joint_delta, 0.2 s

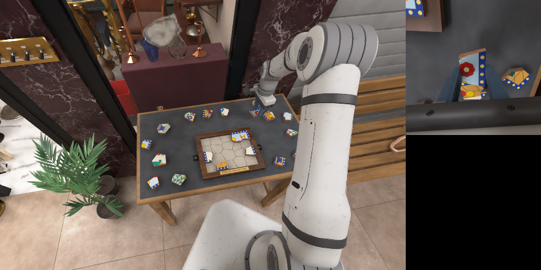R joints -20 46 91 -1 42 -114, 620 206 72, 1 0 -100, 71 70 1, 35. Torso joints 501. Base. Head 26 57. Camera -13 181 739, 49 24 -84, 44 -90 0

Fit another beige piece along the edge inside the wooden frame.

R455455596506449556495 B500500500 E499500
